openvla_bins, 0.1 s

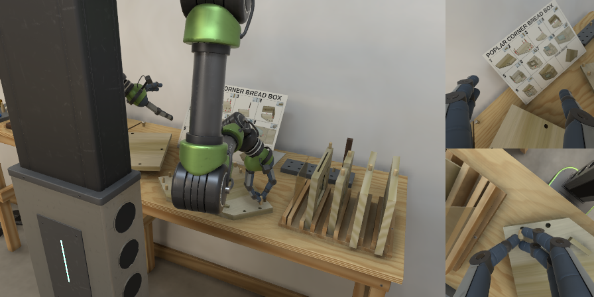R 117 142 1142, 8 94 33, -96 16 -23, 0, tips 0 -8 146, 12 11 147, -12 5 145. L -220 -173 1372, 66 11 74, 37 81 -45, 126, tips 0 75 145, 12 -74 147, -12 -74 147. Base. Camera 654, 2 -91 -42

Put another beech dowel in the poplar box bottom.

128 128 128 128 128 128 0 128 128 128 128 128 128 128 128 128 128 128 128 128 128 128 255 128 128 128 128 128 128 128 128 128 128 128 128
